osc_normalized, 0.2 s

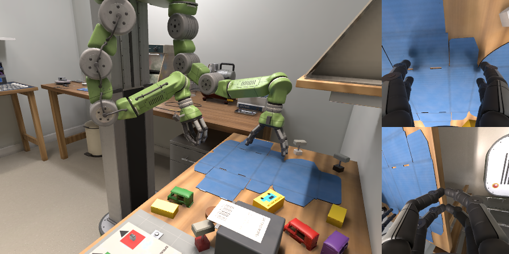R 319 -20 828, 45 -2 -89, -89 9 -45, 0, tips 18 -7 147, 18 5 146, -18 6 147, -18 -6 147. L 562 111 818, -2 -10 -99, 100 -9 -1, 126, tips 18 74 147, 18 -74 147, -18 -74 147, -18 74 147. Base. Camera 732 -762 1199, -49 80 -34, 85 53 3

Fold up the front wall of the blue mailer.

[-0.011, 0.112, -0.025, -0.033, -0.027, 0.103, 1.00, 0.000, -0.009, -0.004, 0.000, 0.000, 0.000, 0.000, 0.000, 0.000, 0.000, 0.000, 0.000, 0.053, 0.033, -0.008, 0.000, 0.004, 0.099, -1.00, 0.000, 0.000, 0.000, 0.000, 0.000, 0.000, 0.000, 0.000, 0.000, 0.000, 0.000, 0.000, 0.000, 0.000, 0.000]
